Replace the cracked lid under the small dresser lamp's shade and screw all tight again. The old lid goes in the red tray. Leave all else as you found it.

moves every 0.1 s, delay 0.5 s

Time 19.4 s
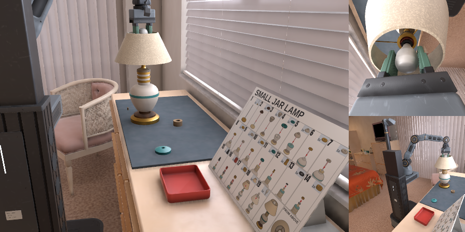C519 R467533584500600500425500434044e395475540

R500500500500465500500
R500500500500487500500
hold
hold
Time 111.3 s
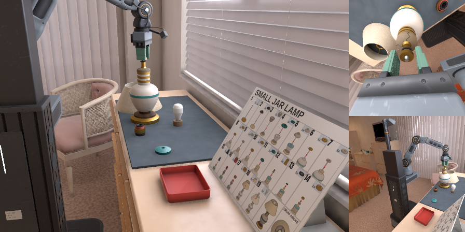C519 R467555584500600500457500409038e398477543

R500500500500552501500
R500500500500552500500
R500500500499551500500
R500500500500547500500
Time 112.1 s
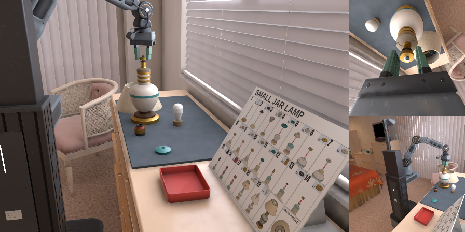C519 R467555584500600500409500541038e398478543

R500500500500499500500
hold
R500500500
hold
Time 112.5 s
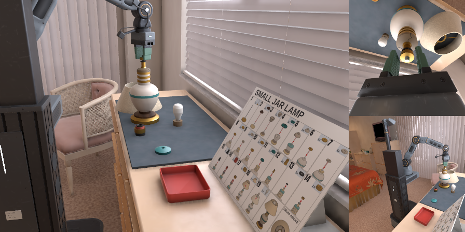C519 R467555584500600500430500571038e398478543

hold
hold
hold
R500500500500497500500
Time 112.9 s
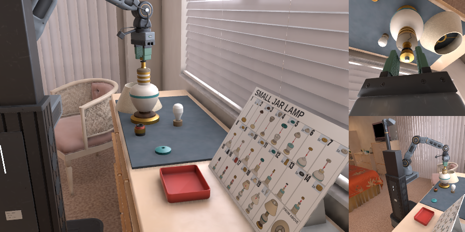C519 R467555584500600500429500570034e398478543

R500499500500479500500
R500499500500459500500
R500499500500450500500
R500498500500449500500
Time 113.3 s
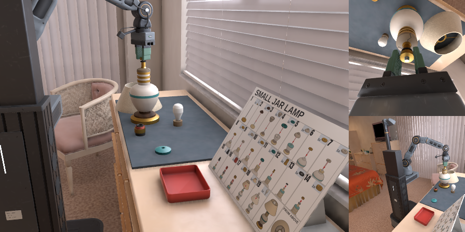C519 R467555584500600500429500570029e398478543

R500498500500449500500
R500498500500448500500
R500498500500448500500
R500498500500449500500
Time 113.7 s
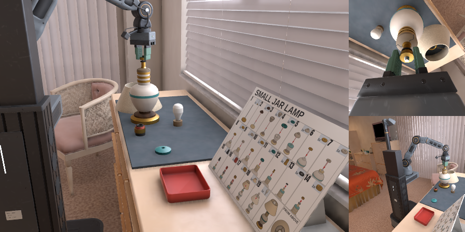C519 R467555584500600500404500527029e398478543

R500498500500449500500
R500498500500448500500
R500497500500449500500
R500497500500449500500
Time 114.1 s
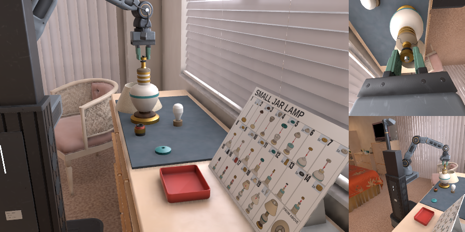C519 R467555584500600500412500452029e398478543

R499497499500449500500
R499500499500452500500
R500500500500470500500
R500500500500489501500
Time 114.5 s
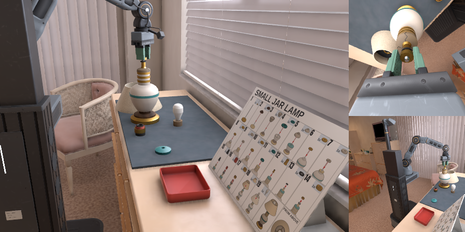C519 R467555584500600500470500404029e398478543

hold
R500500500500500500500
R500499500
R500493500
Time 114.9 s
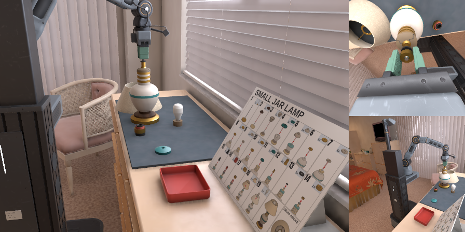C519 R467554584500600500533500406029e398477542

R500486500
R500481500
R500480499
R504485495500503500500
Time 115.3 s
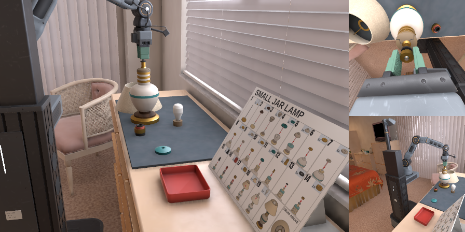C519 R467554584500600500535500406029e398477542

R509490490500507500500
R517494481500514500500
R523497472500523500500
R529506465500534500500
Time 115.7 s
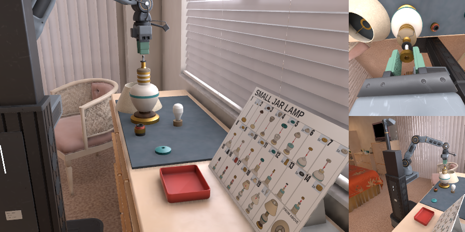C519 R467547584500600500535500406029e397476541

R532516463500543500500
R530526466500549500500
R524532472499551500500
R518536478499552500500
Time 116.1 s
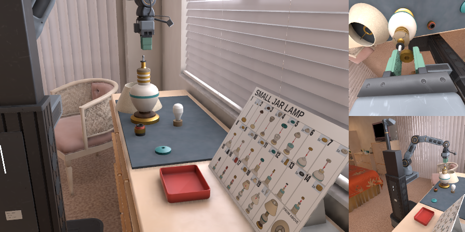C519 R474544576500600500514500401029e399477539

R515539483499552499500
R512540486500552499500
R510540488500552500500
R508541489500552500500
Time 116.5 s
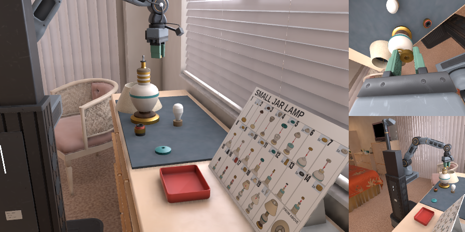C519 R485552562500600501455500411029e406480537

R507542489500552500500
R507543489500552500500
R508544489499552500500
R509547487499552500500
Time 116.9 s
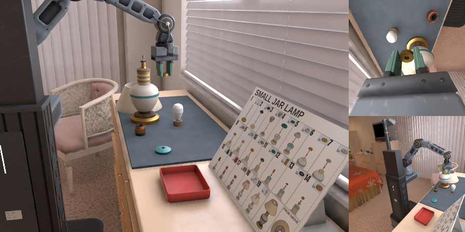C519 R491571554500600500403500477029e416488535

R510548485500550499500
R510548484500545499500
R509545485500538500500
R507539490500528500500
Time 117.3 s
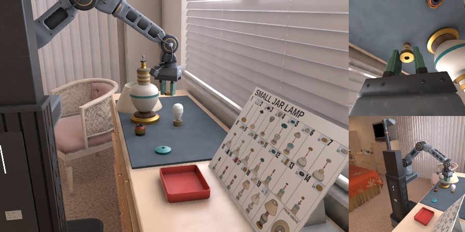C519 R495590549499600500415499553029e424496535

R504532495500518499500
R501524498500509499500
R500516499
R500507500
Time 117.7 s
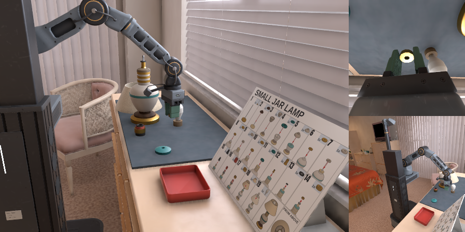C519 R499611543499600500466500594029e433509533

hold
hold
hold
R500500500
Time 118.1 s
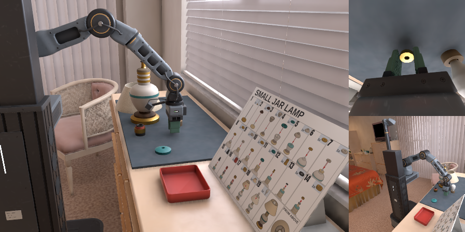C519 R500622541500600500483500599029e436517532

R500502500
R500504500
R500505500
R500505500
R500505500
R500505500
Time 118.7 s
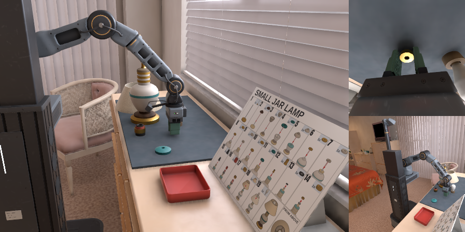C519 R500622541500600500483500599029e437517533

R500500500
hold
hold
hold
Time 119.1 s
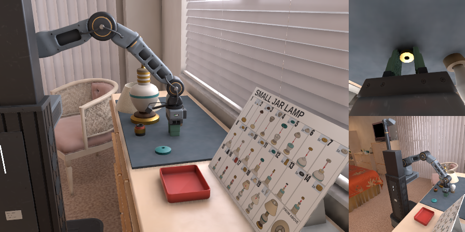C519 R500624541500600500483500599029e437519533

hold
hold
R500500500500500500512
hold
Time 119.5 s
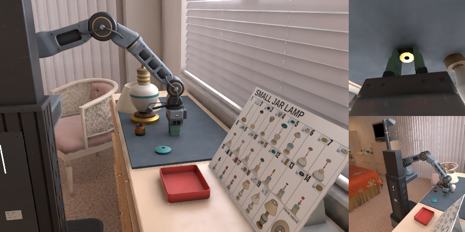C519 R500624541500600500483500599029e437518533

hold
hold
hold
hold
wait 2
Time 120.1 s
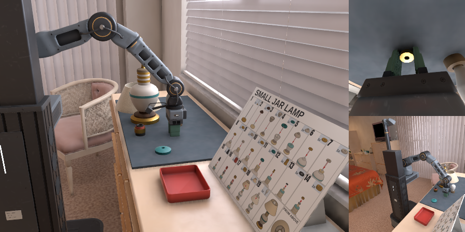C519 R500624541500600500483500599035e437519533

R499493500
R499484501500500500496
R499471502
R497461505500498500500
R492450511500496500500
R486445516500495501500
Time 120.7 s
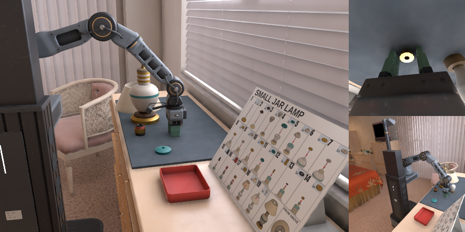C519 R500624541500600500483500599041e437518533

R485442517500494501500
R486440515500493500500
R487440512500493500500
R488439511500492501500
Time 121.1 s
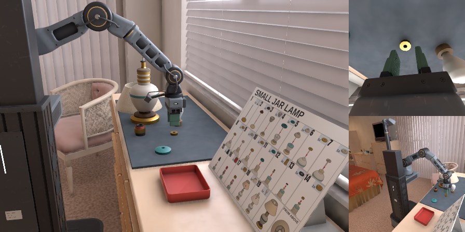C519 R498607544500600500480500598037e431506533

R487439513500491501500
R485440517500491500500
R481446523500492500500
R477452530500493501500
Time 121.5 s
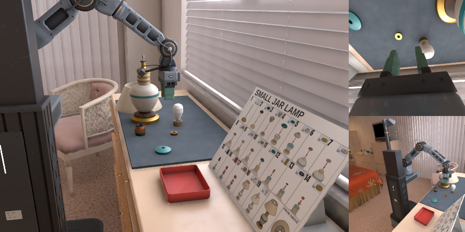C519 R492582550501600500471500596037e419491534

R473463538500493501500
R469472543500494501500
R471485540500495500500
R475494535500496500500
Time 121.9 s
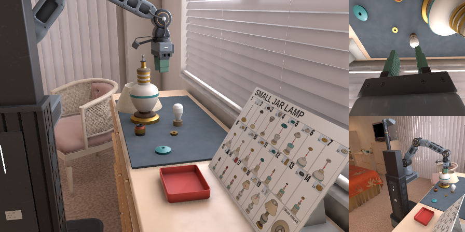C519 R485556558501600500459500591037e408481535

R481500527
R487503519500499501500
R493505510
R497506504
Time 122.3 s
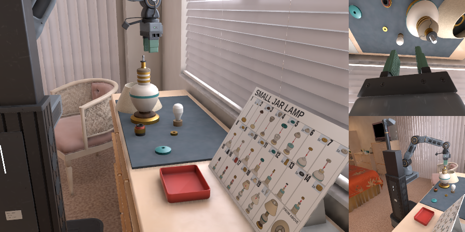C519 R473544575501600500451500587037e399477539

R500504501
hold
R500500500
hold
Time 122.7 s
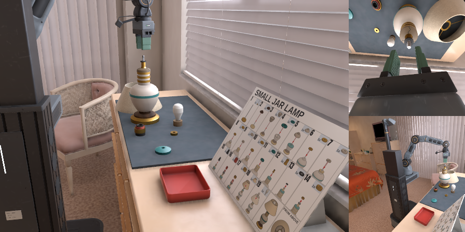C519 R467545583500600500449500586037e396476541

R500501500
R500506500
R500513501
R500520501
R500524500
R500520500
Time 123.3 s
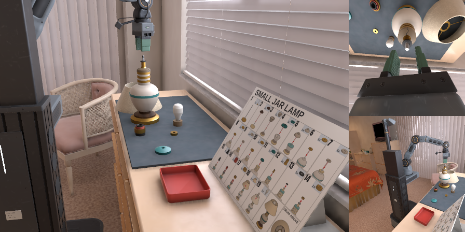C519 R467546584500600500449500586037e397476541

R500514500
R500507500
R500502500
hold
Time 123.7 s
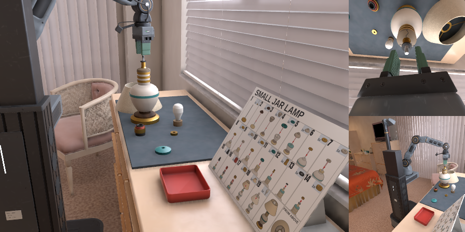C519 R467553584500600500449500586037e398478543

R500500500500500500483
hold
hold
hold
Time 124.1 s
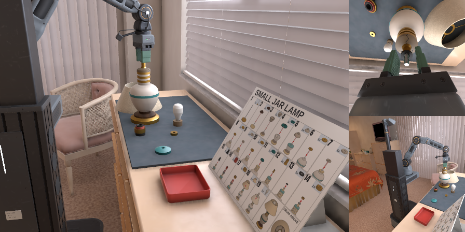C519 R467558584500600500449500586037e399478543

hold
hold
hold
hold
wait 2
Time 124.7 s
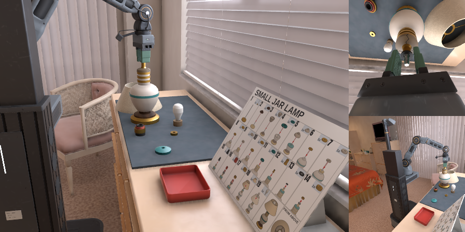C519 R467558584500600500449500586024e399478543

R500492500
R500485500
R500478500
R500475500
R500479498
R500486495
R502491486500501500500
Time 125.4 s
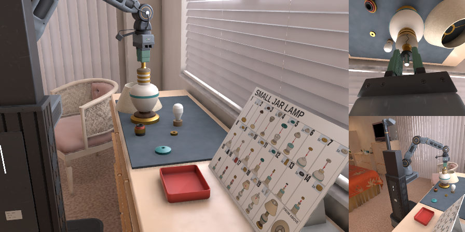C519 R467556584500600500449500586024e398478543

R504493474500502500500
R506498460500503500500
R508505451500505500500
R509516447500507500500
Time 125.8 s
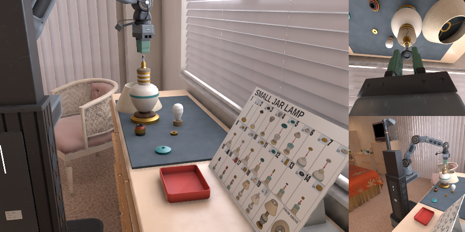C519 R467547583500600500449500586024e396476541

R510528449499508500500
R509539455499508500500
R508547462499509500500
R507553469499510500500
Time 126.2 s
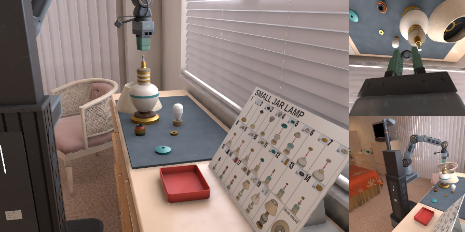C519 R469545570500600501452499588024e394474535

R507556475500510499500
R507559480500509499500
R506559482500509500500
R506559483500509500500
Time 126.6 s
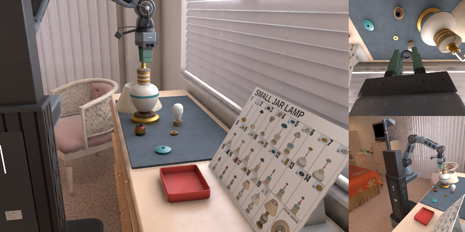C519 R473558549500600500462499593024e399475530

R506559483500508499500
R505557485500506499500
R504553487499505499500
R503545492499504499500
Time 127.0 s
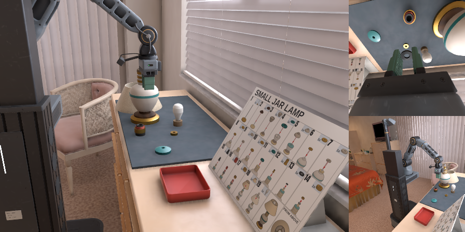C519 R476583538499600500476500597024e411483528

R501536497500503500500
R500525499
R500516500
R500508500
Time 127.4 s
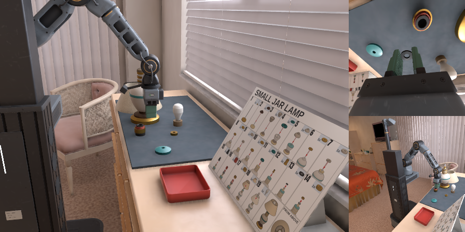C519 R478608531500600500487500599024e425495527

hold
hold
hold
R500500501
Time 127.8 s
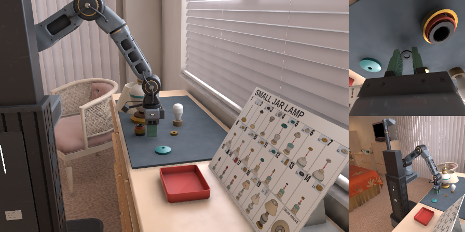C519 R478622529500600500491500600024e430503526

R500502501
R500504500
R500505500
R500505500
R500505500
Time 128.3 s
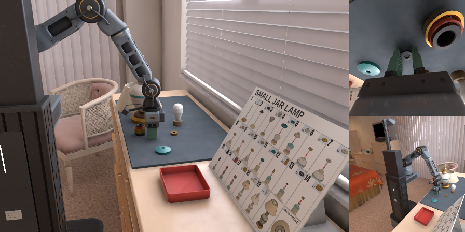C519 R478623529500600500490500600024e430503526

R500500500
hold
hold
hold
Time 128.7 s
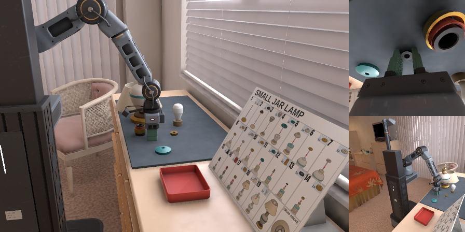C519 R478625530500600500490500600024e431505527

hold
hold
R500500500500500500513
hold
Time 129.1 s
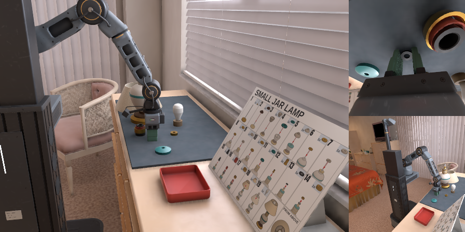C519 R478625530500600500490500600024e431505527

hold
hold
hold
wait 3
R500493500500500500494
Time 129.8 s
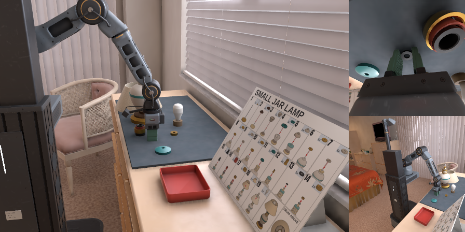C519 R478625530500600500490500600033e431505527

R500484501
R499471503500498500500
R498461507500497500500
R497452516500496500500
R496447524500494500500
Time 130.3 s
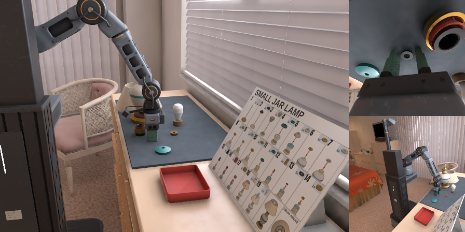C519 R478624530500600500490500600037e431504527

R494444527500492500500
R494443525500492501500
R495441522500491501500
R496441519500491501500
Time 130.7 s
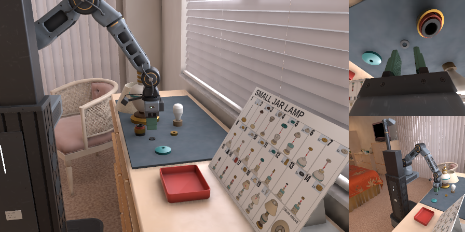C519 R478608533500600500487500599031e423493528

R496440519500490500500
R496441521500490500500
R494445527500490501500
R492449534500491501500
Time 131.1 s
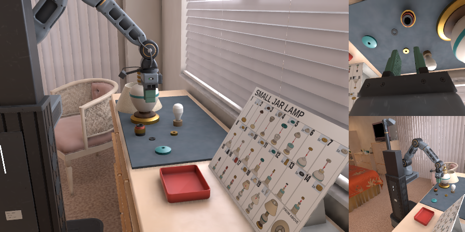C519 R475583544500600500474500597031e409481531

R491460543500492500500
R490470550500493500500
R490484549500494501500
R491494543501496501500
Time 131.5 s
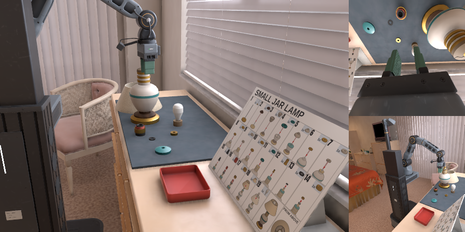C519 R473557553500600500461500592031e398475532

R494501533501497500500
R496503523
R498505512
R499506505
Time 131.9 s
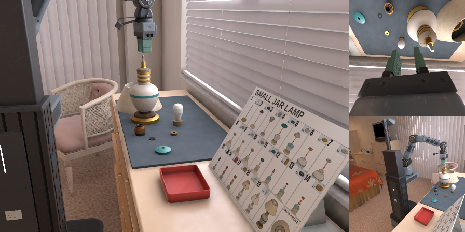C519 R469544573500600499451501587031e395475537

R499505501
hold
R500500500
hold
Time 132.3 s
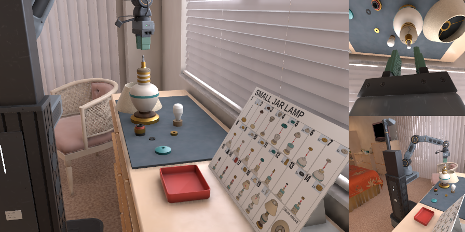C519 R467545584500600500449500586031e396476541

R500501500
R500505500
R500511500
R501519500
R501525500
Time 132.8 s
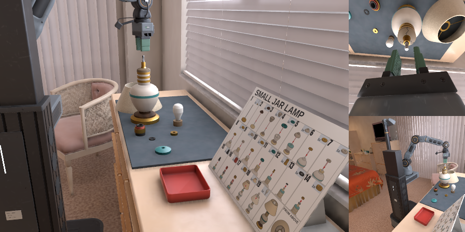C519 R467546584500600500449500586031e396476541

R500526500
R499524500
R499518500
R500511500
